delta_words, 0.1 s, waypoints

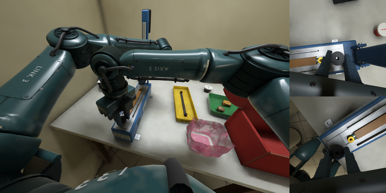R -78 291 214, 1 100 0, 57 0 82, 28. L -13 287 472, -40 88 26, 56 1 83, 26. Base. Head 14 40. Camera 403, 0 65 76, 100 0 0

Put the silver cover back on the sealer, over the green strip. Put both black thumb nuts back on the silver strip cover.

R down 6 cw 3 close 9 L down 6 cw 4 close 10 B500501500 E500499
